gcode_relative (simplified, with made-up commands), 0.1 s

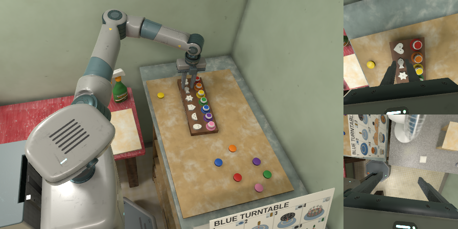R 344 -494 1341, 0 0 -100, 0 -100 0, 128. L 517 519 930, 0 2 -100, 100 -6 0, 33. Base. Camera 167 -302 1888, 19 56 -81, 97 -24 6

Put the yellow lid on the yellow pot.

T2 G91 G1 X-10.6 Y0.1 Z3.9
